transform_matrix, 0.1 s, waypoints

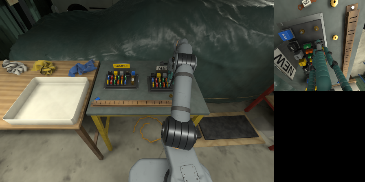R 705 -79 67, 0 2 -100, -86 -51 -1, 34. Base. Head 0 49. Camera 17 169 755, 66 0 -75, 0 -100 0
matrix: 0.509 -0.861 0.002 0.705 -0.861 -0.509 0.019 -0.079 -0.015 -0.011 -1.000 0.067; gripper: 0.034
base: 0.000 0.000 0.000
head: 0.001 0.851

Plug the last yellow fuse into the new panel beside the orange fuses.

matrix: 0.509 -0.861 -0.002 0.705 -0.860 -0.509 0.016 -0.078 -0.015 -0.007 -1.000 0.059; gripper: 0.025
base: 0.000 0.001 0.000
